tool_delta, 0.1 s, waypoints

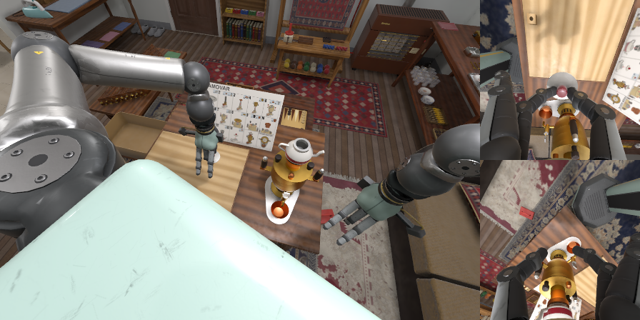R 326 534 157, -1 100 0, -82 -1 -57, 40, tips 0 -30 145, 23 103 129, 0 28 147, -23 102 129. L -106 600 399, 1 100 0, 27 0 96, 12, tips 0 19 145, 23 -85 143, 0 -11 147, -23 -84 143. Base. Head 35 58. Camera 875, 0 85 53, 100 0 0

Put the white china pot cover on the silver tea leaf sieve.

R500500500500500500501t500500500i500499500m500500500r500500500 L469506484500501500489t500489496i500496497m500515493r500500500 B500500500 E499500
